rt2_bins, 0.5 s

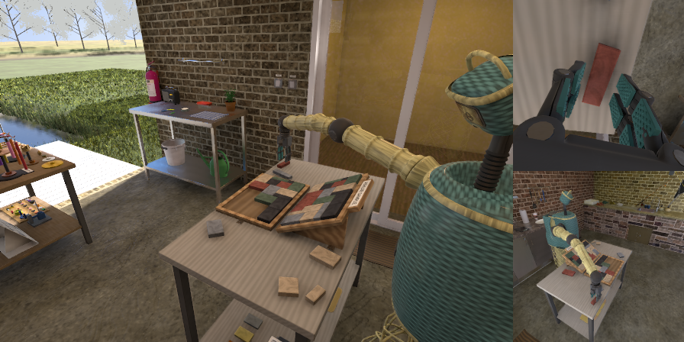R 946 -675 58, 0 0 -100, 99 -14 0, 46. Base. Camera 192 806 756, 49 -76 -43, -84 -54 -1

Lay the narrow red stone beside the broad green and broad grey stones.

0 129 127 114 128 126 126 150 128 128 128
